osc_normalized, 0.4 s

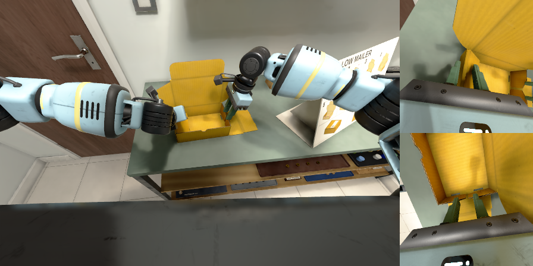R 553 -124 68, -2 20 -98, 99 14 1, 32. L 539 91 71, 69 -3 -73, 15 -97 18, 28. Base. Head -1 55. Camera 179 -2 469, 57 -1 -82, -2 -100 0

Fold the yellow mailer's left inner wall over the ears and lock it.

[0.000, 0.000, 0.000, 0.000, 0.000, 0.000, 0.42, 0.000, -0.012, -0.157, 0.355, 0.035, 0.002, 0.49, 0.000, 0.000, 0.000, 0.000, 0.000]
